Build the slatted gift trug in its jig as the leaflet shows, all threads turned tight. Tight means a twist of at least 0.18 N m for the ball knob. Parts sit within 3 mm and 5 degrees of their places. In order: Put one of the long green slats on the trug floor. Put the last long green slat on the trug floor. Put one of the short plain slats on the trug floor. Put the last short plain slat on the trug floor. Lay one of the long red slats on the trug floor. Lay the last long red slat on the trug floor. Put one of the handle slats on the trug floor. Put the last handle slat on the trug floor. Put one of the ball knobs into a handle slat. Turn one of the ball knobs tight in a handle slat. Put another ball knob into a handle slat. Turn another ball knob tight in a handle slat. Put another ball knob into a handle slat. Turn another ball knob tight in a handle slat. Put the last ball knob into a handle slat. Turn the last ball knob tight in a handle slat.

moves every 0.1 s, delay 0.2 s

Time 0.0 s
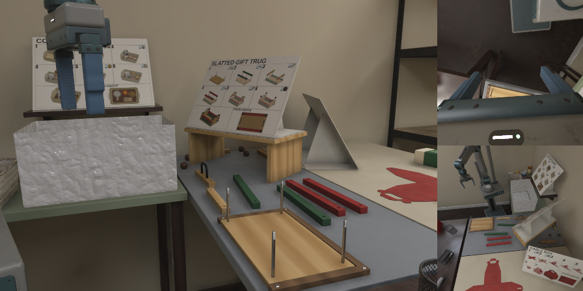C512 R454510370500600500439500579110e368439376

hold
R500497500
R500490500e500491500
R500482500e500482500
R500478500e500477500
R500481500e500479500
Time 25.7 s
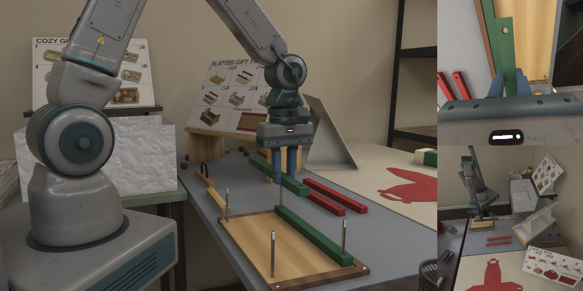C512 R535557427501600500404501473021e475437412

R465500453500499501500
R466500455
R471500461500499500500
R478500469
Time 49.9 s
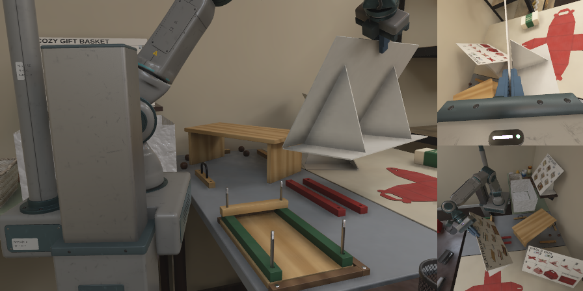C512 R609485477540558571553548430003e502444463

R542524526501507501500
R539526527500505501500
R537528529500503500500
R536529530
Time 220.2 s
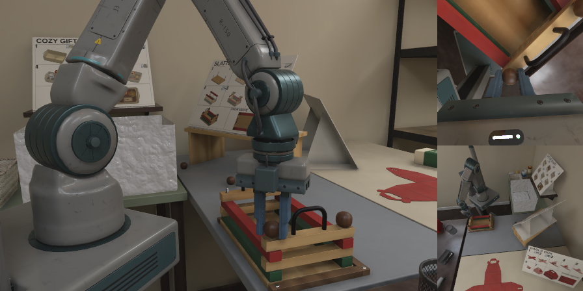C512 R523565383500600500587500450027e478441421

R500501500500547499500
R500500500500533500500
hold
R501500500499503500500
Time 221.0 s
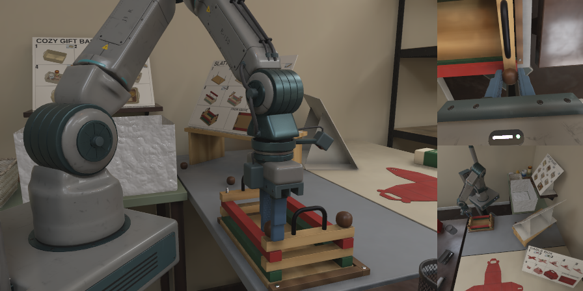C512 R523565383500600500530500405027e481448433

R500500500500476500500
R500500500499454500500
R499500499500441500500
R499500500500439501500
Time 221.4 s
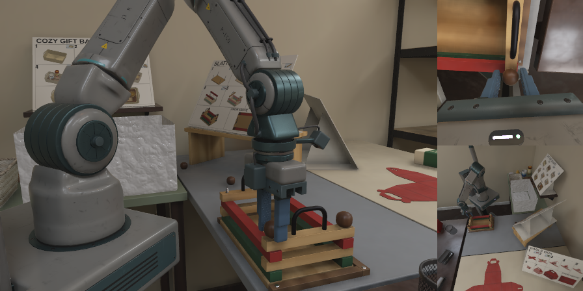C512 R523565383500600500550500414036e480447431

R500499500500439501500
R501499500500440501500
R500500500500440500500
R500500500500440500500
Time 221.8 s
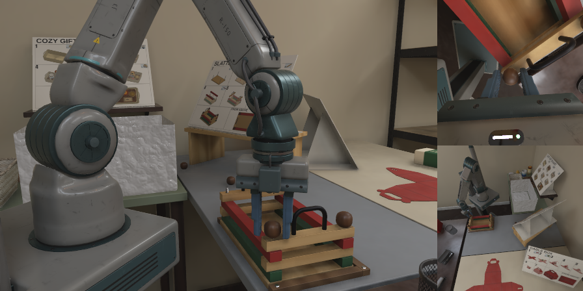C512 R523565383500600500599500483036e478440419

R500500500500439501500
R500500500500439501500
R500500500500440501500
R500500500500440500500
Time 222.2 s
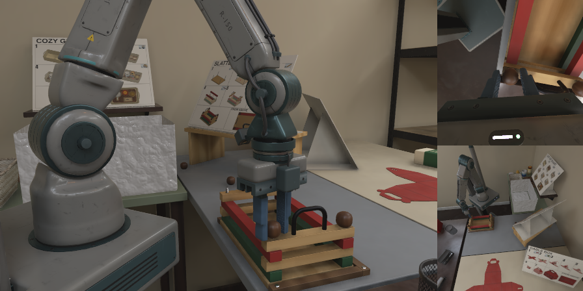C512 R523565383500600500576500564036e476437408

R500500500500439500500
R500500500500439501500
R500500500500440501500
R500500501500440501500
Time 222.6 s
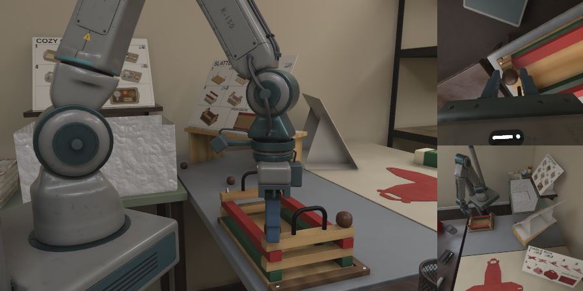C512 R523565383500600500500500600036e475435401

R500500500500439500500
R500500500500439500500
R500500500500440501500
R500500500500440501500e500499493
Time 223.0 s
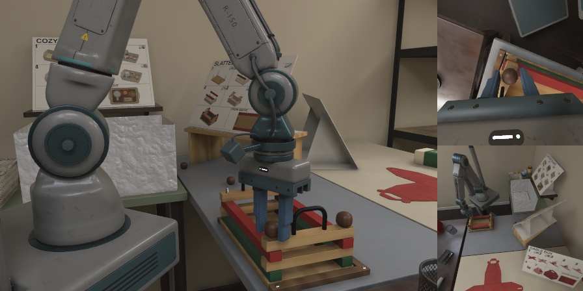C512 R523565383500600500424500565036e475434396

R500500500500439500500
R499500500501439500500
R500499500500440500500
R501499500500440500500
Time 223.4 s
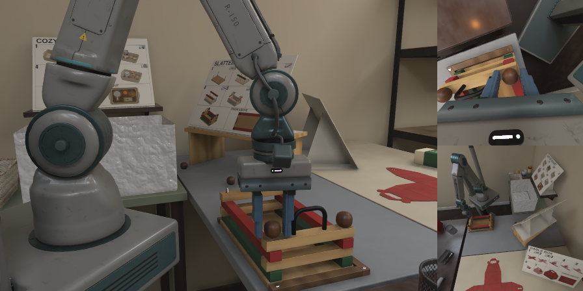C512 R523565383500600500401500483036e474434392

R500500501500439500500
R500500500500443500500
R500500500500463500500
hold
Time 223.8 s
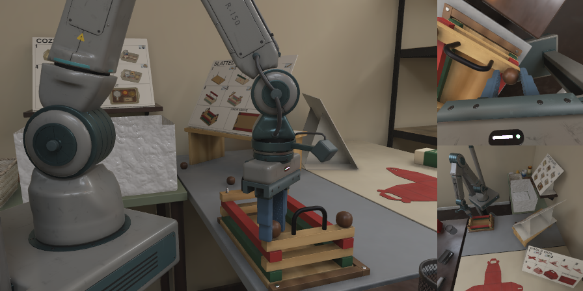C512 R523565383500600500449500414036e474434388

hold
hold
R500500499500500500464
hold
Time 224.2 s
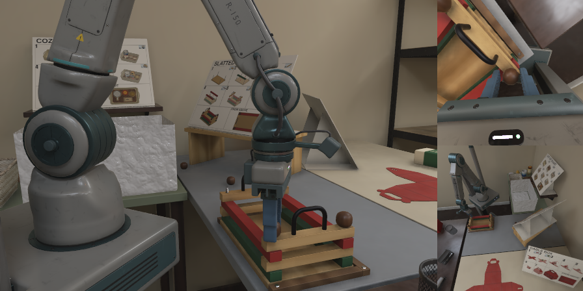C512 R523565383500600500469500405036e474434387

R500500500
hold
R500500500500504500500
R500500500500524500500
R500500500500546500500
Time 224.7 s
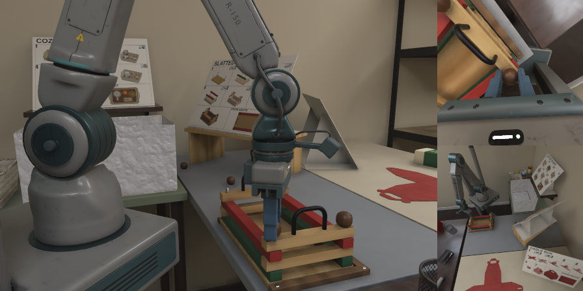C512 R523565383500600500469500405027e474434387

R500500500500558500500
R500500500500561500500
R500500500500561500500
R500500500500561500500
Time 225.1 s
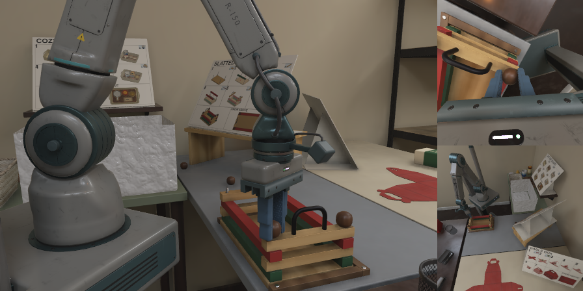C512 R523565383500600500424500435027e474434389

R500500500500561500500
R500500500500561499500
R500500500500561499500
R500500500500561500500
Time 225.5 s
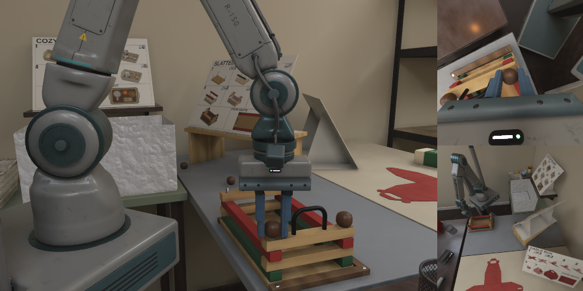C512 R523565383500600500401500516027e475434393

R500500500500560500500
R500500500499560500500
R500499500499561500500e501502517
R500499500500561499500
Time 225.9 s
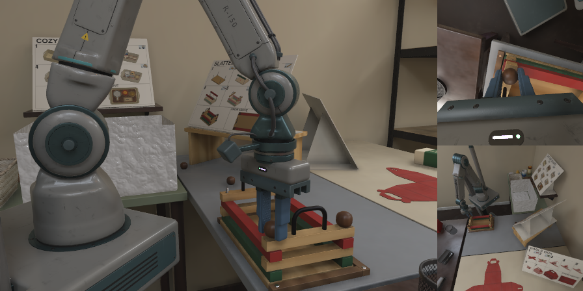C512 R523565383500600500449500586027e475434397

R500499500500561499500
R500499500500560499500
R500499500500560500500
R500499500500561500500
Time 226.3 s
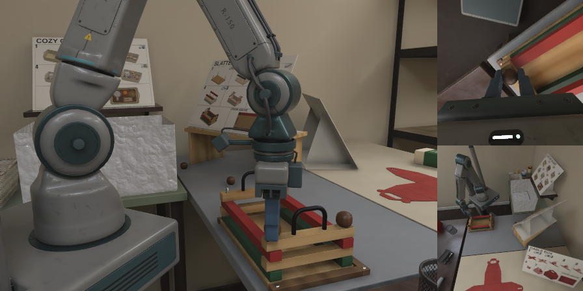C512 R523565383500600500533500595027e476435403

R500499500500561500500
R500499500499561499500
R500499500499560499500
R500499500500560499500e503511529
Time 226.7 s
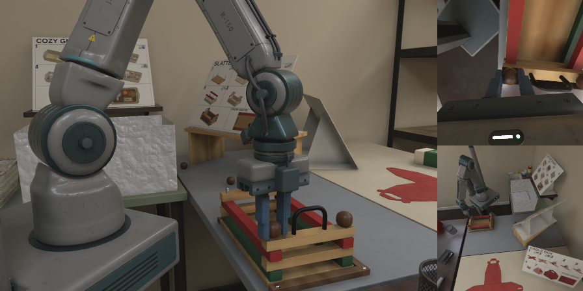C512 R523565383500600501593500536027e477437410

R500499500500561499500
R500499500500561499500
R500499500500560499500
R500499500500556499500
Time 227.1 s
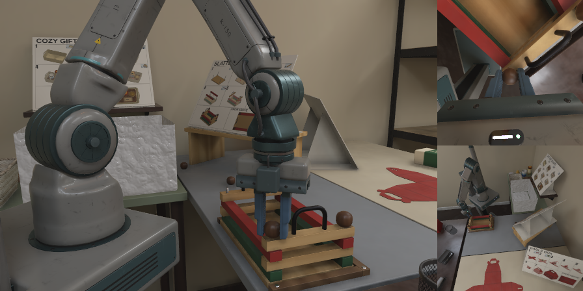C512 R523565383500600500588500452027e478442422

R500499500499537500500
hold
hold
hold
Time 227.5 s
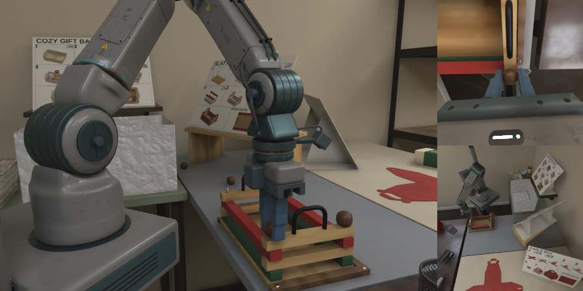C512 R523565384500600500532500405027e480448433

R500499500500500500510
R500500500500496500509
R500500500500476500500
R499500500500454500500
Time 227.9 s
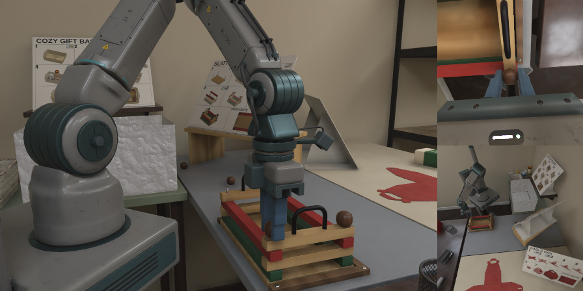C512 R523565383500600500530500405027e481448433

R499500499500442500500
R500500499500439501500
R501500500499439501500
R501500500500439500500
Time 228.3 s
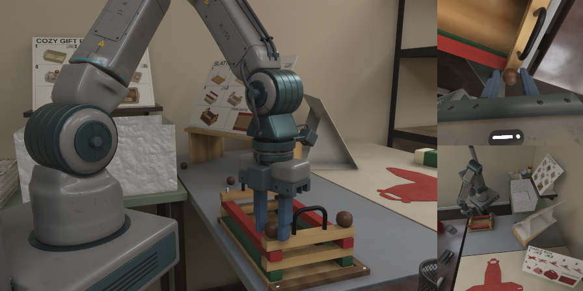C512 R523565383500600500575500434036e479443425

R499500500500440500500
R499500500500440501500
R500500501500439501500
R501500500500439501500
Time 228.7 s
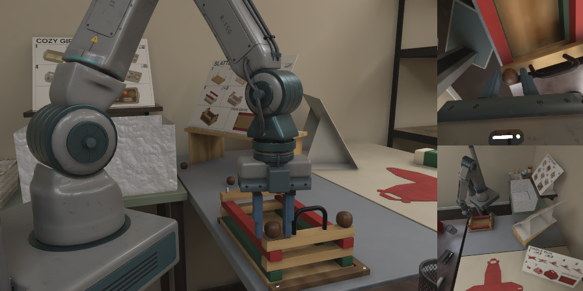C512 R523565383500600500599500515036e477438413

R500499499500440500500
R500499500500440500500
R499500501500440501500
R500500500500439501500
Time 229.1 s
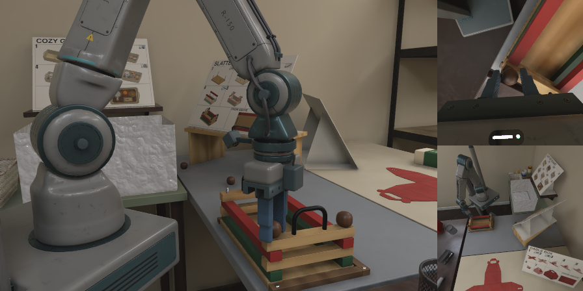C512 R524565383500600500552500585036e476436404

R500500500500439501500
R500500500500440500500
R500500500500440500500
R500500500500439501500
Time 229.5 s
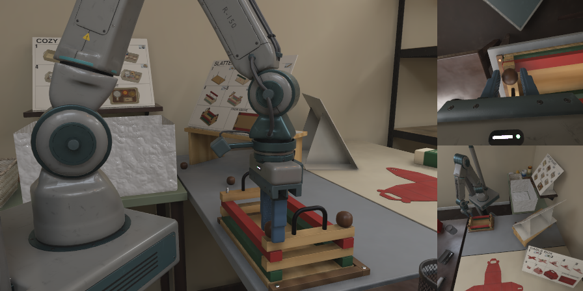C512 R523565383500600500468500595036e475435398

R500500500500439501500
R500500500500439500500
R499500500500440500500
R499500500500440500500
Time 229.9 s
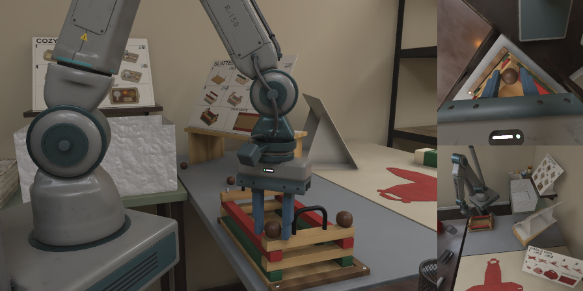C512 R524565383500600500407500537036e475434393

R500500500500439501500
R501500500500439501500e500500494
R501500500501440500500
R500500501501444500500
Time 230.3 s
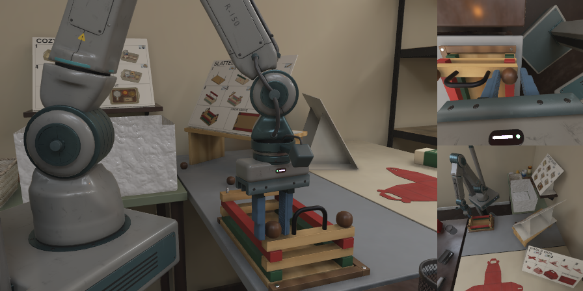C512 R523565383500600500412500453036e474434389

R499500499500463500500
R500500500500485500500
hold
hold
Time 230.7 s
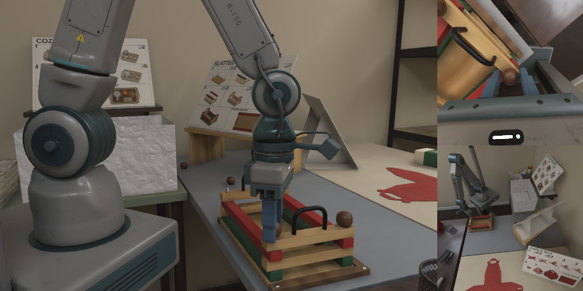C512 R523565383500600500467500406036e474434387

R499500500500501500464
hold
R500500500500500500500
hold
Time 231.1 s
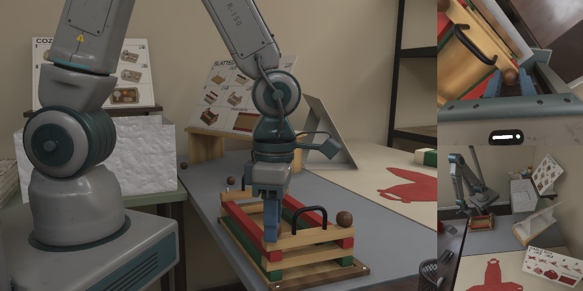C512 R523565383500600500469500405027e474434387

R500500500500504500500
R500500500500524500500
R500500500500546500500
R500500500500558500500
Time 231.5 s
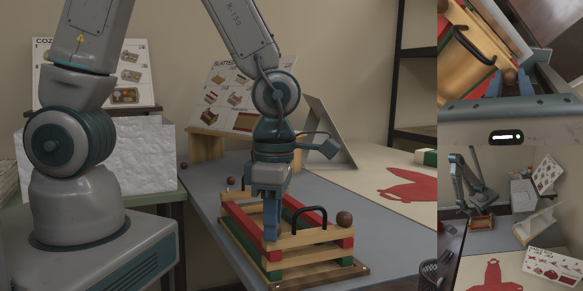C512 R523565383500600500464500407027e474434387

R500500500500561500500
R500500500500561500500
R500500500500561500500
R500500500499561500500
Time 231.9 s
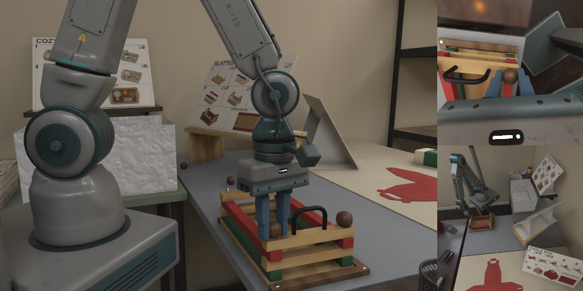C512 R523565383500600500407500463027e474434390

R500500500499561500500
R500500500500560499500
R500500500500560499500
R499500500500561499500
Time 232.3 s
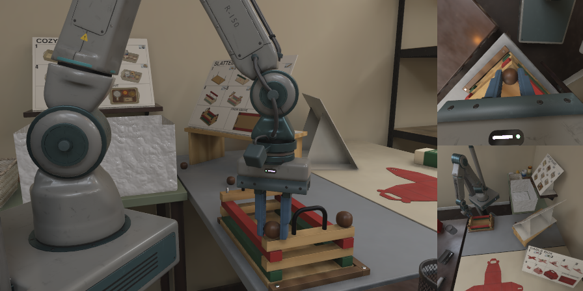C512 R524565383500600500412500547027e475434394

R499499500499561500500
R499499500500561500500
R500499500500560500500
R500499500500560500500e502503518
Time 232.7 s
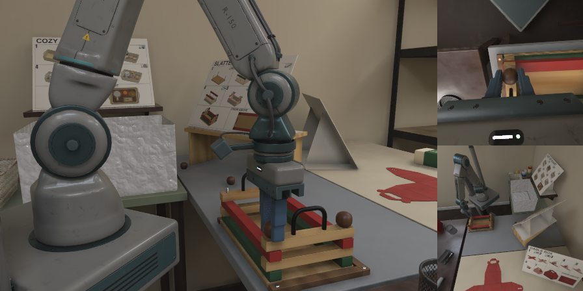C512 R523565383500600500479500598027e475435398

R500499500500561499500
R501499500499561499500
R500499500500561500500
R500499500500561500500
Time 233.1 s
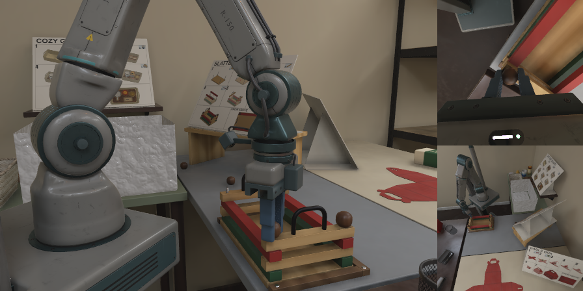C512 R523565383500600500561500579027e476436405

R500499500500560499500
R500499501500560499500
R500499500500561499500
R500499500500561500500
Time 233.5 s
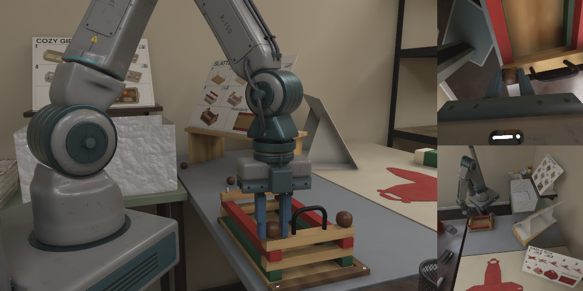C512 R523565383500600500600500505027e477438413

R500499500499560500500
R500499500499560499500
R500499500499557499500
R500499500500537499500
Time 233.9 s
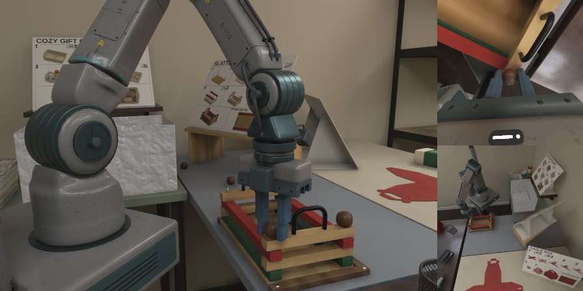C512 R523565383500600500568501427027e479443424

hold
R500499500500502500500
hold
hold
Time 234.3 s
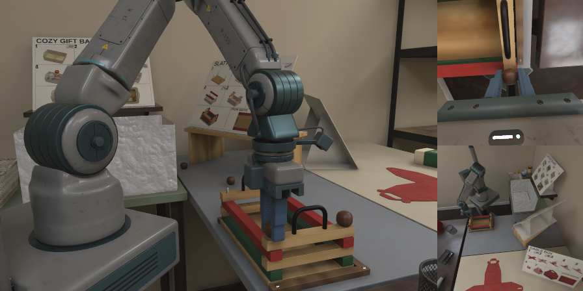C512 R523565384500600500531500405027e480447432

hold
hold
hold
R500498500
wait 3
R500499500500500500510
R500499500500500500509
